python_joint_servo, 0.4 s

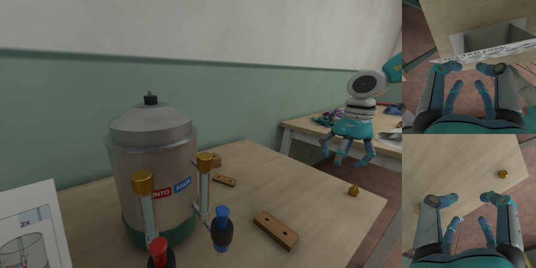R joints 43 107 -81 100 -75 50 -9, 284 -614 162, 0 1 -100, -99 -12 0, 56, tips 0 -35 123, 35 0 123, 0 35 123, -35 0 123. L joints 71 90 -62 125 -78 87 -1, 357 355 330, 0 -1 -100, 60 -80 1, 38, tips 0 26 123, 25 0 123, 0 -26 123, -25 0 123. Torso joints 500. Base. Camera 156 -47 393, 80 -48 -35, -51 -86 0
right.servo_j([0.746, 1.871, -1.419, 1.746, -1.306, 0.866, -0.156])
right.gripper.move(0.056)
right.move_thumb(0.000, -0.035, 0.123)
right.move_index(0.035, 0.000, 0.123)
right.move_middle(0.000, 0.035, 0.123)
right.move_ring(-0.035, 0.000, 0.123)
left.servo_j([1.235, 1.577, -1.075, 2.182, -1.363, 1.521, -0.023])
left.gripper.move(0.038)
left.move_thumb(0.000, 0.026, 0.123)
left.move_index(0.025, 0.000, 0.123)
left.move_middle(0.000, -0.026, 0.123)
left.move_ring(-0.025, 0.000, 0.123)
torso.move(0.500)
base.move(0.000, 0.000, 0.000)

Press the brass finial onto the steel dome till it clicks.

right.servo_j([0.609, 1.757, -1.471, 1.396, -1.058, 0.775, -0.550])
left.gripper.move(0.039)
left.move_ring(-0.026, 0.000, 0.123)
base.move(0.000, 0.000, -0.001)
